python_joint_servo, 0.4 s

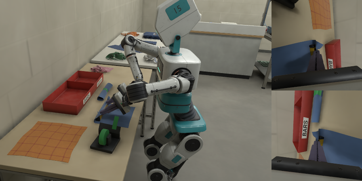R joints 112 -9 -131 120 53 -86 60, 460 -37 47, 80 -16 -57, -56 12 -82, 2. L joints 97 36 -126 133 12 -74 22, 488 99 47, 80 -17 -57, 56 -12 82, 2. Torso joints 293. Base. Camera 386 1333 770, -7 -91 -42, -100 5 5
right.servo_j([1.959, -0.161, -2.281, 2.087, 0.920, -1.502, 1.054])
right.gripper.move(0.002)
left.servo_j([1.684, 0.624, -2.193, 2.326, 0.214, -1.288, 0.377])
left.gripper.move(0.002)
torso.move(0.293)
base.move(0.000, 0.000, 0.000)

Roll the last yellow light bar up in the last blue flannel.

right.servo_j([1.950, -0.157, -2.271, 2.086, 0.922, -1.518, 1.048])
right.gripper.move(0.003)
left.servo_j([1.685, 0.623, -2.193, 2.331, 0.217, -1.294, 0.376])
left.gripper.move(0.004)
